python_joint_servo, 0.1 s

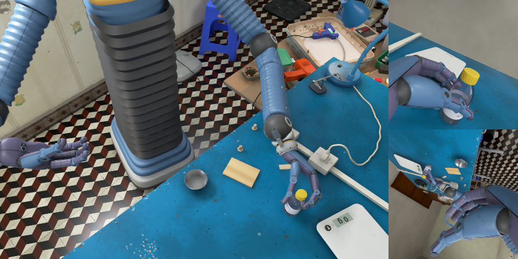R joints 39 44 -4 92 -64 81 -32, 769 -383 365, 41 82 40, -12 49 -87, 55, tips 15 6 144, 23 77 142, 6 77 142, -10 77 137. L joints 47 25 -46 79 1 -34 122, 1000 108 55, 62 -70 -36, -76 -65 -6, 41, tips 15 -17 146, 23 -73 143, 6 -72 142, -11 -69 137. Torso joints 439. Camera 1230 -343 916, -54 29 -79, 47 88 0
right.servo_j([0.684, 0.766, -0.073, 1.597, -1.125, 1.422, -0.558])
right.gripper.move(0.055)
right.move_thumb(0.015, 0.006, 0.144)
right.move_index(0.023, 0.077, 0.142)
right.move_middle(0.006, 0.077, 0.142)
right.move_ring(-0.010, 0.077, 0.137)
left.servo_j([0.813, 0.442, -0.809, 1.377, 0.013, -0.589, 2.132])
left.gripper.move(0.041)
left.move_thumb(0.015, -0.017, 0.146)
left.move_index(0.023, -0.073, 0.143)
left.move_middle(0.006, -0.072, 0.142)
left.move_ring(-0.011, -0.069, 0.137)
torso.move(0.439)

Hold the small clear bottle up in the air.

right.servo_j([0.680, 0.776, -0.093, 1.625, -1.130, 1.392, -0.450])
right.move_thumb(0.015, 0.006, 0.143)
left.servo_j([0.829, 0.451, -0.815, 1.394, 0.034, -0.608, 2.127])
left.gripper.move(0.026)
left.move_thumb(0.015, -0.038, 0.146)
left.move_index(0.021, -0.055, 0.138)
left.move_middle(0.006, -0.062, 0.139)
left.move_ring(-0.010, -0.065, 0.136)
